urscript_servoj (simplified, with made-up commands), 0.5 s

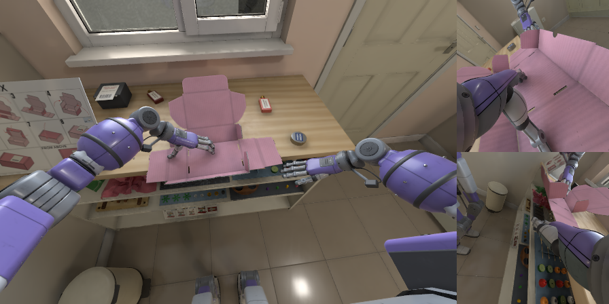R joints 18 63 -24 90 97 -58 -76, 350 -340 825, -1 -3 -100, 32 95 -3, 30, tips 55 104 74, 26 144 97, 4 153 102, -18 145 97. L joints 61 30 -57 70 88 -66 -68, 492 97 857, 2 -1 -100, -3 100 -1, 96, tips 17 36 106, 21 -130 107, 3 -131 108, -13 -131 104. Torso joints 506. Base. Head -6 54. Camera 110 -8 1391, 58 -6 -81, -10 -99 0
right: servoj([0.3124, 1.0943, -0.4165, 1.5678, 1.6970, -1.0125, -1.3234])
right: rq_move(176)
right: set_thumb([0.055, 0.104, 0.074])
right: set_index([0.026, 0.144, 0.097])
right: set_middle([0.004, 0.153, 0.102])
right: set_ring([-0.018, 0.145, 0.097])
left: servoj([1.0722, 0.5320, -0.9871, 1.2269, 1.5276, -1.1459, -1.1790])
left: rq_move(0)
left: set_thumb([0.017, 0.036, 0.106])
left: set_index([0.021, -0.130, 0.107])
left: set_middle([0.003, -0.131, 0.108])
left: set_ring([-0.013, -0.131, 0.104])
set_torso([0.506])
set_base([0.000, 0.000, 0.0000])
set_head([-0.1047, 0.9446])

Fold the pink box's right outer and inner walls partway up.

right: servoj([0.4587, 1.0999, -0.4439, 1.6889, 1.6141, -1.1016, -1.1012])
right: set_index([0.026, 0.143, 0.096])
left: servoj([1.0879, 0.5065, -1.0240, 1.1796, 1.4837, -1.1645, -1.1795])
left: set_thumb([0.008, 0.030, 0.110])
left: set_middle([0.005, -0.106, 0.119])
set_torso([0.505])
set_base([0.000, 0.000, -0.0008])
